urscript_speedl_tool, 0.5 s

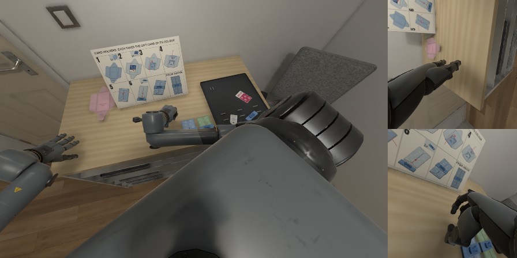R -127 615 366, 3 100 7, 29 -7 96, 14, tips 17 25 108, 26 67 109, 6 44 74, -13 40 67. L -577 564 142, -63 76 -15, -18 -33 -92, 47, tips 71 -87 87, 34 -145 94, 6 -155 99, -22 -148 93. Base. Camera 1529, 0 89 45, 100 0 0

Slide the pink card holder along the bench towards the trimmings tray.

speedl(in_tool([0.002, -0.002, 0.001, 0.00, 0.00, 0.00]), a=5) # right
rq_move(218) # right
set_thumb([0.000, 0.000, 0.000]) # right
set_index([0.000, 0.000, 0.000]) # right
set_middle([0.000, 0.000, 0.000]) # right
set_ring([0.000, 0.000, 0.000]) # right
speedl(in_tool([0.001, 0.001, 0.001, 0.00, 0.00, 0.00]), a=5) # left
rq_move(131) # left
set_thumb([0.000, 0.000, 0.000]) # left
set_index([0.000, 0.000, 0.000]) # left
set_middle([0.000, 0.000, 0.000]) # left
set_ring([0.000, 0.000, 0.000]) # left
set_base([0.000, 0.000, -0.452])
